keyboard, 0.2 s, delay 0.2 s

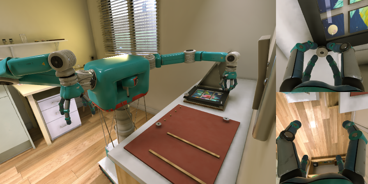R -271 280 502, 0 100 0, -10 0 -100, 120, tips 0 -67 123, 66 0 123, 0 66 123, -66 0 124. L 601 404 920, 1 100 0, -99 1 14, 35, tips 0 24 123, 23 0 123, 0 -24 123, -24 0 123. Base. Camera 472, -3 38 92, 100 8 0

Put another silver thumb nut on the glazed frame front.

L> a42 r3 s24 q1 z6
